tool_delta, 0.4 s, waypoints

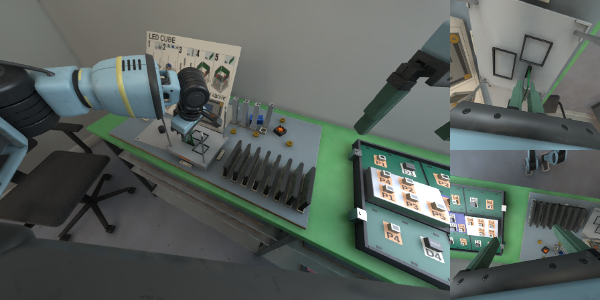R 272 153 168, 0 100 0, -99 0 10, 110. L -137 384 374, -29 95 15, -46 0 -89, 11. Base. Head 6 51. Camera 1260, 0 78 63, 100 0 0

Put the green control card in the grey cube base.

R500499501 L507500495500500496489 B500500500
